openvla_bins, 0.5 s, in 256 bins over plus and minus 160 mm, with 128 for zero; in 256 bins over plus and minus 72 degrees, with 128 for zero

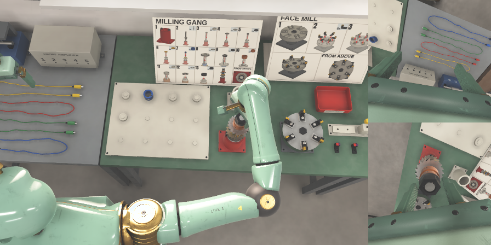R 193 -16 1093, 1 33 94, -51 -81 29, 52. L -518 -115 991, 1 34 94, -100 5 -1, 110. Base. Camera 1301, -1 -34 -94

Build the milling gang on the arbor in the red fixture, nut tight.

128 128 128 126 94 31 122 128 128 128 128 128 128 255 128 128 128
